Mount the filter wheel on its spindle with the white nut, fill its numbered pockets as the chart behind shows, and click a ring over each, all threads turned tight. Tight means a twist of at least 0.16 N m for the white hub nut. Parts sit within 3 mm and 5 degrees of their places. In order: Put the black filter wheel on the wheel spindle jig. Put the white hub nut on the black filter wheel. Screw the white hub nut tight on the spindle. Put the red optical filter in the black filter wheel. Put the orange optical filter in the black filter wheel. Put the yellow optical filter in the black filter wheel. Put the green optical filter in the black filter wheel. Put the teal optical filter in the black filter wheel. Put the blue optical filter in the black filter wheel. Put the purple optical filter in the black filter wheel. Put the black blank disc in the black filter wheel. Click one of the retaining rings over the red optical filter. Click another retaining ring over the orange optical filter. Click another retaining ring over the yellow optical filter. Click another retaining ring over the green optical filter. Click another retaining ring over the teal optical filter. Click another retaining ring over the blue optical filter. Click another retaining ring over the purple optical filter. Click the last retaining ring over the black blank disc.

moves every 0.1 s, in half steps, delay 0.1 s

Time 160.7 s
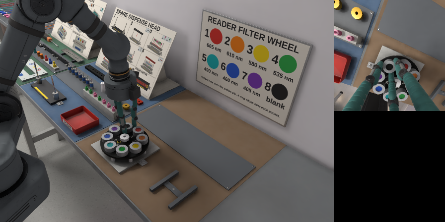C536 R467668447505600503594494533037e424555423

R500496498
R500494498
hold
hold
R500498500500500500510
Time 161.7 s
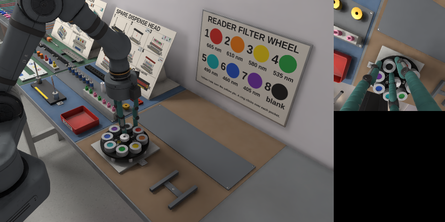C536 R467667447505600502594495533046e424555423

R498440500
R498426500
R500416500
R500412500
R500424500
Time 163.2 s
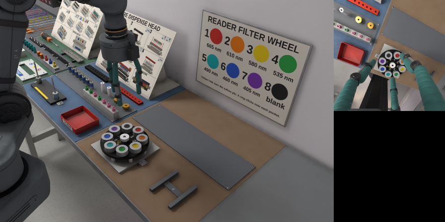C536 R467635447505600502594495533081e413547416

hold
hold
hold
hold
hold
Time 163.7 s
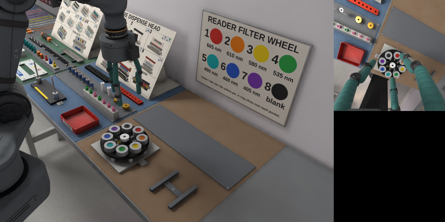C536 R467635447505600502594495533081e413547416

done
